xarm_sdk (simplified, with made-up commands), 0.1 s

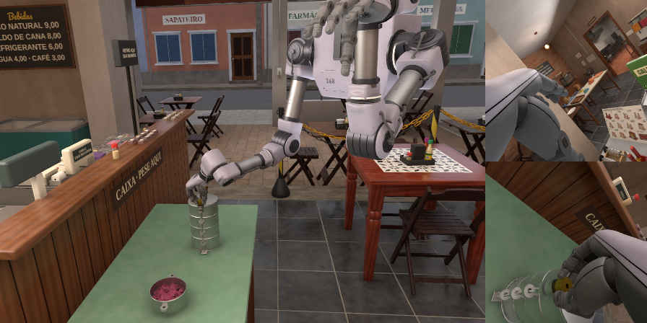R 418 -411 1024, -28 -12 -95, 41 -91 -1, 17, tips 15 32 124, 22 63 125, 5 64 126, -11 40 62, -27 38 56. L 566 291 1588, 57 5 -82, -82 -2 -57, 96, tips 15 12 123, 26 -105 124, 5 -106 125, -16 -106 122, -40 -102 103. Base. Camera 1082 676 1601, -60 -74 -31, -77 64 -3
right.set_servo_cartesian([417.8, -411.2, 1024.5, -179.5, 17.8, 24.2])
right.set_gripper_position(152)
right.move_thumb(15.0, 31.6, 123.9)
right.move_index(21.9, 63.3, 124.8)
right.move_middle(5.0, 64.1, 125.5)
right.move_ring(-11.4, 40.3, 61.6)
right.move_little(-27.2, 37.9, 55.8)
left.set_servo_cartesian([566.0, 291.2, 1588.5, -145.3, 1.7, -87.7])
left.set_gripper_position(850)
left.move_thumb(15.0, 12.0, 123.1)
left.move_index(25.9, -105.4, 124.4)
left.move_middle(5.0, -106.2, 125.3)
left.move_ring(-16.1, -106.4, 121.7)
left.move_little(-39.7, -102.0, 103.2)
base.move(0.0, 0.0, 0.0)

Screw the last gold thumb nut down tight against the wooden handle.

right.set_servo_cartesian([417.8, -412.0, 1025.7, -179.7, 18.2, 8.6])
right.set_gripper_position(17)
right.move_thumb(16.0, 45.1, 119.9)
right.move_index(20.9, 56.5, 122.9)
right.move_middle(5.0, 54.4, 121.6)
right.move_ring(-11.4, 40.3, 58.6)
right.move_little(-27.2, 37.9, 54.2)
left.set_servo_cartesian([565.6, 290.8, 1588.4, -145.5, 1.7, -87.7])
base.move(-0.1, 0.0, 0.0)
